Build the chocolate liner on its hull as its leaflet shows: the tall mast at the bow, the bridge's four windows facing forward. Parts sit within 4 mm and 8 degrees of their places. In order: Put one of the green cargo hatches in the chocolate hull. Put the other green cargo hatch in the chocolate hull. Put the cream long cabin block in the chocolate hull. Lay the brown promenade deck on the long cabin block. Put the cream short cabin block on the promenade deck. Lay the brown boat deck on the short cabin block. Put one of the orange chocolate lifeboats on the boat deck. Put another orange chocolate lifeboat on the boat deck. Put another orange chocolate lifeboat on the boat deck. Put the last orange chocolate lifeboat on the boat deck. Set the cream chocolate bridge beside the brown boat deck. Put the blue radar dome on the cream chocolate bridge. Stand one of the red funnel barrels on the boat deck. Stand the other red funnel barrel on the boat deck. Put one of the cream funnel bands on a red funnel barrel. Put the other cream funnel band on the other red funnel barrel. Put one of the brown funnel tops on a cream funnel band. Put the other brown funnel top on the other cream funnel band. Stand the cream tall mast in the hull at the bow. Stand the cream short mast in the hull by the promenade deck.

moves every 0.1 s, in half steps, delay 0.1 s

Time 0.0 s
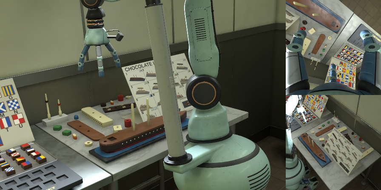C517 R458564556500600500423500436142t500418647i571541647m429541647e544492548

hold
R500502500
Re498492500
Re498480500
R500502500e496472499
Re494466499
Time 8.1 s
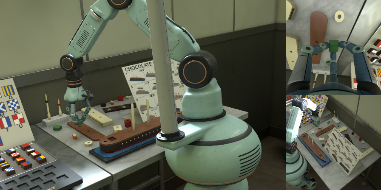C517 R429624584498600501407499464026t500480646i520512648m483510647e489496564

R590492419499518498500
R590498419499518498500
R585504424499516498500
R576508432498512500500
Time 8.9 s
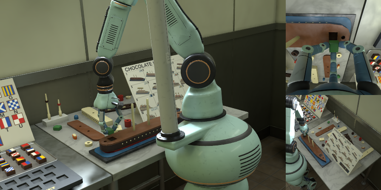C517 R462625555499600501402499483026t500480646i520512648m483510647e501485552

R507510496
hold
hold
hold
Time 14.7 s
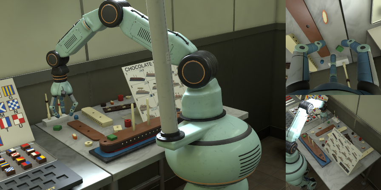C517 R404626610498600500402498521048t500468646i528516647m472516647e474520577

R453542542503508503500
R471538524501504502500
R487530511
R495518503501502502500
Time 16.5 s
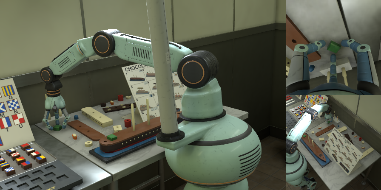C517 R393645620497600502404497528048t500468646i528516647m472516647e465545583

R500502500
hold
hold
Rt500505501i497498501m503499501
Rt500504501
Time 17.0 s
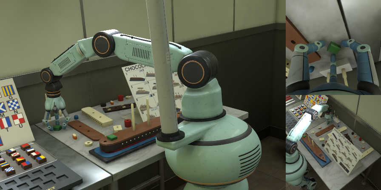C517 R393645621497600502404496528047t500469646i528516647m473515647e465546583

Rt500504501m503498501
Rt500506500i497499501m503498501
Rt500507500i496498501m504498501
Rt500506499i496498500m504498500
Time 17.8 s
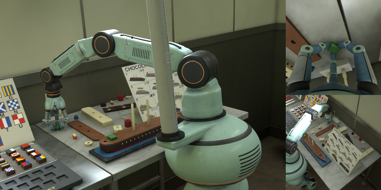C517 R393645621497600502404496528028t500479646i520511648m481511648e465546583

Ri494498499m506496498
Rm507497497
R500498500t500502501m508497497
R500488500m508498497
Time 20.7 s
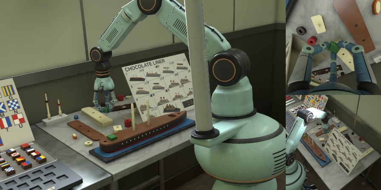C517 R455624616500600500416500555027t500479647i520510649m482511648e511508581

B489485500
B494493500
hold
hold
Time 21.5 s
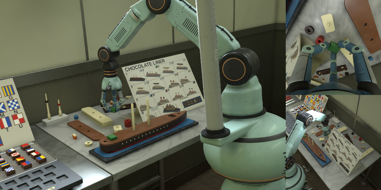C517 R461625617500600500416500555027t500479647i520510649m482511648e520508581

R519492490500502500500
R543494475500506500500
R566498458500508500500
R580500443500512502500
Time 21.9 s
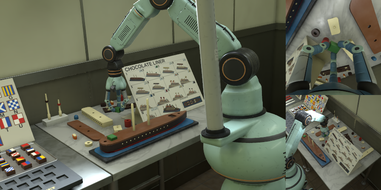C517 R468624613500600500418500557027t500479647i520510649m482511648e523504579

R592500434498516501500
R600500442498518500500
R609500458498520500500
R610502486498520501500
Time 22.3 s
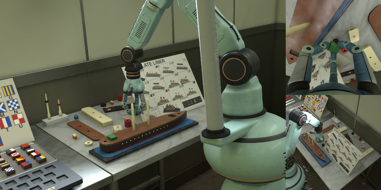C517 R489624600499600500425499567027t500479647i520510649m482511648e534492573

R614504507498520501500
R610504522498518500500
R600504528499516498500
R583508524499512498500
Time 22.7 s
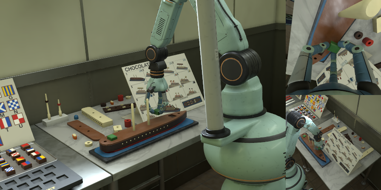C517 R513624602497600499436499577027t500479647i520510649m482511648e546486574

R562510517498508500500
R541510510
R524510504500502498500
R510508500
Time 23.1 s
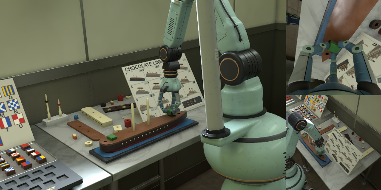C517 R526627605497600498440500580027t500479647i520510649m482511648e551485577

hold
hold
hold
hold
hold
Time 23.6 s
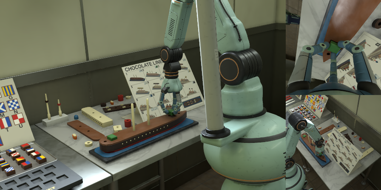C517 R526627605498600498440500580027t500479647i520510649m482511648e551485577

hold
R498500500
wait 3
R501500502
R503502503502498500500
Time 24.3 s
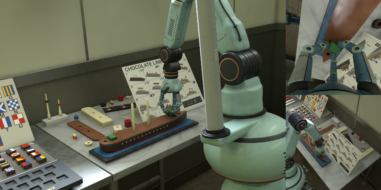C517 R526627605498600498440500580027t500479647i520510649m482511648e551485577

R503506503
R501508502
R500508500500500502500
R500508500
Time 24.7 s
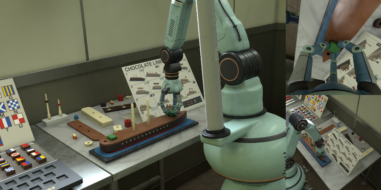C517 R527628606498600499440499580027t500479647i520510649m482511648e551486578

R500506500
R500504500
R500506500
R500508500
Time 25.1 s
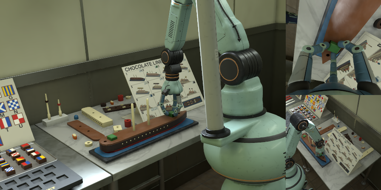C517 R527630606497600499440499580027t500479647i520510649m482511648e550487579

R500508500
Rt500500499
R500506500t500500498i495499499m505499498
Rt500499498
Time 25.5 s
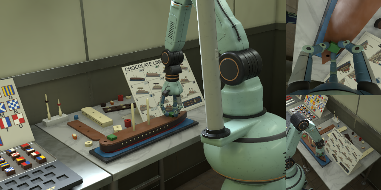C517 R527631606497600499440499580027t500479647i520510649m483511647e550487580

Rt500500498
Rt500501499m505499499
Rt500502500i496500499
hold
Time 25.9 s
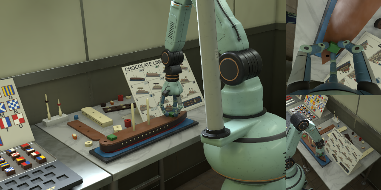C517 R527631606496600499440499580027t500478645i520510648m482510647e550487580

Rt500501501i497500499m504499499
Rt500500499i499500500m501500500
Rt500498499i501500500m499500500
Rt500496499i503502500m497502500
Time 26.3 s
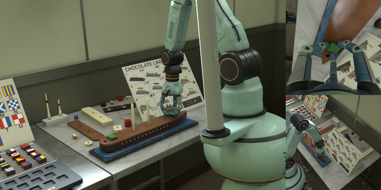C517 R527631606496600499440499580027t500478646i521510648m483510647e550487580

Rt500494500i505503500m495503500
Rt500491501i512508499m487508500
Ri512509499m486508500
Ri511509499m485508501
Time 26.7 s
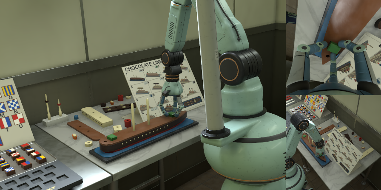C517 R527631606497600499440499580040t500471646i526513647m478513646e549487580

Rt500497501i504504499m488507501
Ri498499500m491505501
Rt500502499i495497499m501500500
Rt500507498i490494498m509495499
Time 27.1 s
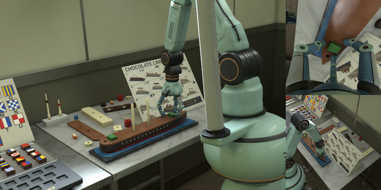C517 R527631606497600499440499580054t500467647i532518646m469518645e549487580

R500502500t500512496i486492495m515491496
Rt500508498i491494497m512493497
Rt500493502i504502502m496502502
R500496500t500490503i508505504m490506504
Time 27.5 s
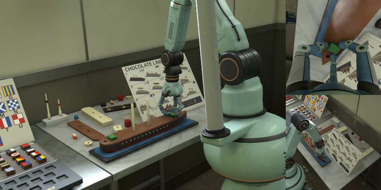C517 R527631606497600499440499580030t500477643i520512643m480511643e549488581

R500492500i509506504m489506504
R500484500t500496501i504502501m496503501
R496474499i501501500
R480464499500494500500m501500500
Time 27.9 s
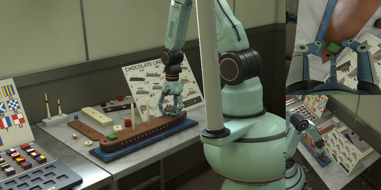C517 R527629606497600499440499580050t500467647i529517647m471517647e551485578

R457460498500486500500
R430466493500474500500
R409476486500466498500
R399482484502462499500
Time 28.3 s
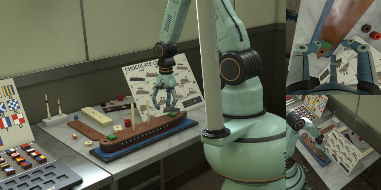C517 R518621605497600499431499573050t500467647i528517647m471517647e551484573

R399486482502458500500
R401490484500454502500
R402494489500452500500
R402496495502452500500
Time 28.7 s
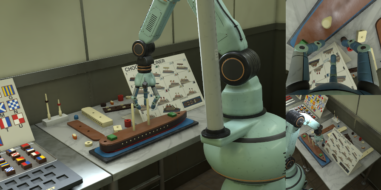C517 R495618601498600499412499547050t500467647i528517647m471517647e542487571

R403496503502450500500
R404498514500450500500
R404500522500450500500
R408502531501452502500
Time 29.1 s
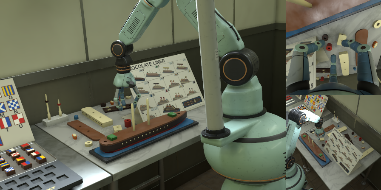C517 R471617602500600500400500506050t500467647i528517647m471517647e527497573

R408504540501452502500
R409506546502454500500
R408508548502456500500
R412512549500460500500
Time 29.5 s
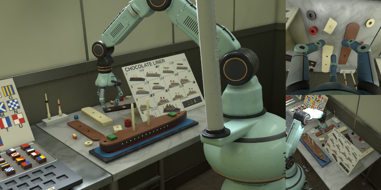C517 R454618610500600500403500475050t500467647i528517647m471517647e519507577

R417514546500466500500
R430518535501474502500
R445520524501482502500
R466518512501490502500
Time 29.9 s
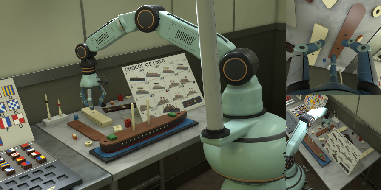C517 R434622620501600500414501449050t500467647i528517647m471517647e506530582

R482516506501494502500
R491508502
hold
hold
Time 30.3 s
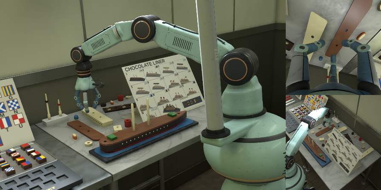C517 R431624621500600500416500445050t500467647i528517647m471517647e504534583

hold
B503498500
B509492500
B518483499
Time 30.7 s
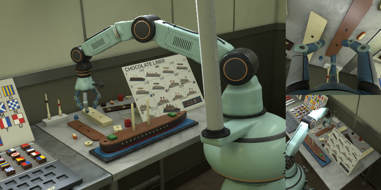C517 R431624621500600501416500445050t500467647i528517647m471517647e504534583

B525476499
B529473499
B528473499
B523478498
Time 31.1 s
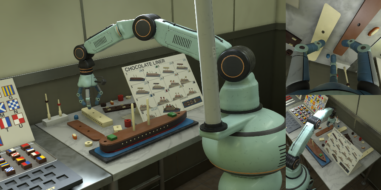C517 R432624638500600500416500445050t500467647i528517647m471517647e505533601

B516485499
hold
hold
hold
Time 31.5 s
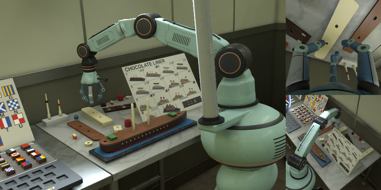C517 R433625647500600500416500446050t500467647i528517647m471517647e506534607

hold
hold
hold
hold
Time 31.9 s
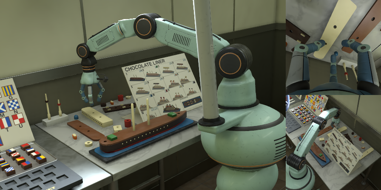C517 R433624645500600500416500446050t500467647i528517647m471517647e506534607

hold
R501510502t500488500i510506500m490506500
R503524505t500481500i517509500m483509500
R503540503
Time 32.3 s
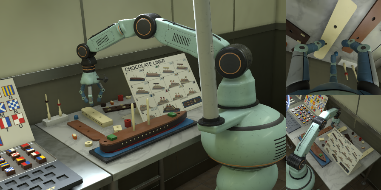C517 R433626646500600500416500446059t500461647i532519647m468519647e506535607

R501548502
R501540502
R502524500i501501500
R500510500
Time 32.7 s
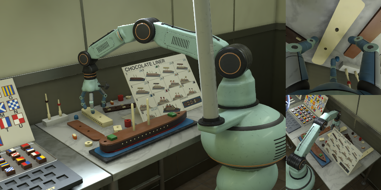C517 R433635646500600500416500446087t500448647i545526647m455525647e505539608

hold
hold
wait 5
R502500500
hold
